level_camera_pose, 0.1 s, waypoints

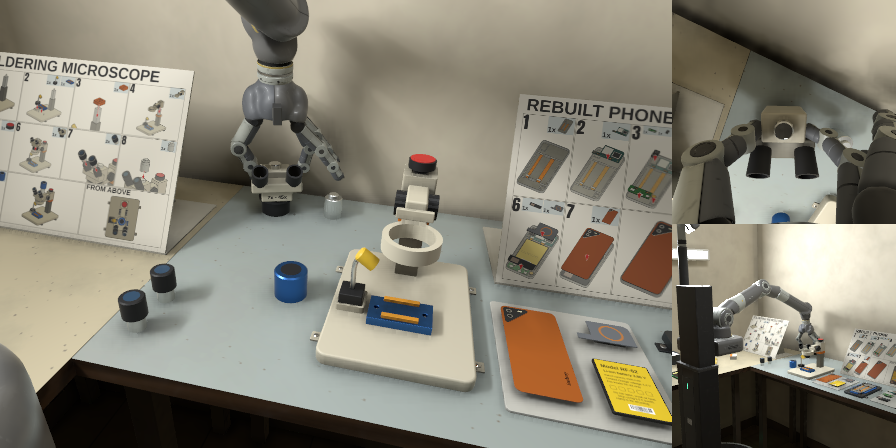R -98 323 809, -2 99 15, 99 0 17, 51, tips 0 -39 176, 30 117 164, 0 35 178, -30 116 164. Base. Camera 407, 3 47 88, 100 -5 0
R476581452498599515599500517051t500500500i500500500m500500500r500500500 B500500500

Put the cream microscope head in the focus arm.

R476576450498599515599500516037t500533489i500489507m500454480r500490507
